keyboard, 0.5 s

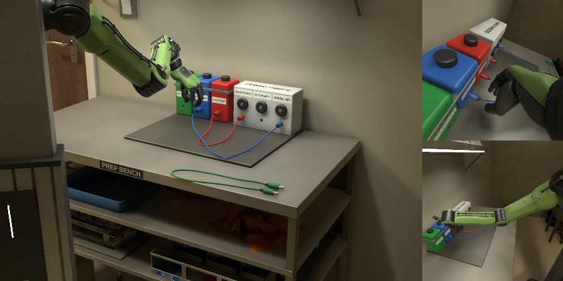R -72 557 1914, 2 96 27, 84 13 -52, 27, tips 15 26 124, 24 68 125, 6 68 125, -10 40 66. Base. Camera 654, 0 35 94, 100 0 0

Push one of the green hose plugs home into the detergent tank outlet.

> d27 r3 s14 k12 e11 j9 x1
